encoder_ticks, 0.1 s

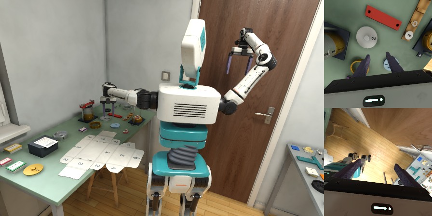R joints 0 146 20 73 -35 115 -172, 331 -385 1358, 0 0 -100, 0 -100 0, 128. L joints 82 53 -93 41 94 -80 -4, 535 555 873, 0 -1 -100, 13 -99 1, 61. Torso joints 388. Base. Camera -926 209 1566, 92 -7 -38, -4 -100 9
2051,3711,2279,2883,1649,3359,87,128,2979,2652,989,2519,3122,1136,2000,61,388,0,0,2048

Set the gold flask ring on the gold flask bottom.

2051,3711,2279,2883,1649,3360,87,128,2968,2690,987,2491,3133,1145,1792,61,388,0,0,2048
